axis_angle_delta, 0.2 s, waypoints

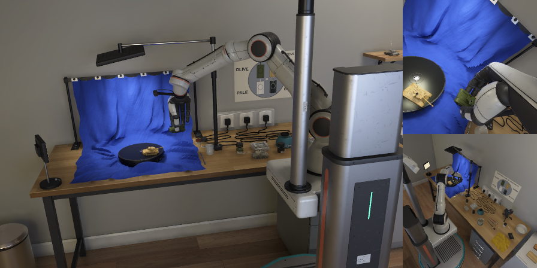R 615 493 156, 0 0 -100, 100 1 0, 40, tips 22 35 176, 30 96 179, 6 96 177, -18 93 173, -40 94 155. Base. Camera -1137 649 757, 93 -15 -35, -17 -98 -4

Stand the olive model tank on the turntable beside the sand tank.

position: -0.1 -0.1 0.1; rotation: -0.29 -0.14 0.95 0.1; gripper: 2.5; thumb: 0.0 1.1 -0.2; index: 0.0 -0.8 -0.2; middle: 0.0 -0.2 -0.1; ring: 0.0 -0.2 -0.1; little: 0.0 0.1 0.0
base: 0.2 0.4 0.0
